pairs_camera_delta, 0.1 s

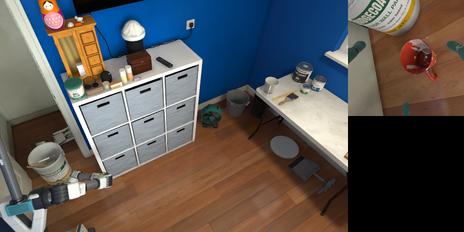R -990 648 2181, -52 34 78, 72 67 19, 174, tips 0 -93 199, 81 47 199, -81 47 199. Base. Camera 2292, 0 -68 -74

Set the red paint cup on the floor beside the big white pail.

position x=+0 y=-19 z=-21 rotation rx=+0.0 ry=-0.1 rz=+0.0 grip=-1 index index_x=+0 index_y=+0 index_z=+0 middle middle_x=+0 middle_y=+0 middle_z=+0 | base forward=+0 left=+0 turn_left=+0.0
